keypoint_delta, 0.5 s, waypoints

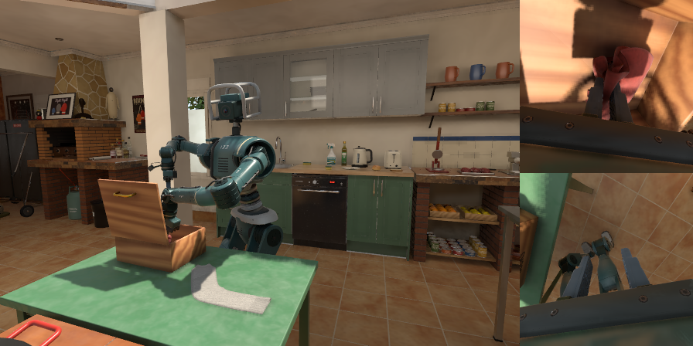R -477 296 1540, 0 100 0, -30 0 95, 43. L -412 433 1196, -29 95 15, -86 -33 40, 11. Base. Camera 498, 0 13 99, 100 1 0

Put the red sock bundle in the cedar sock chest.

R500500500 L531525486484489507473491512 B500500500
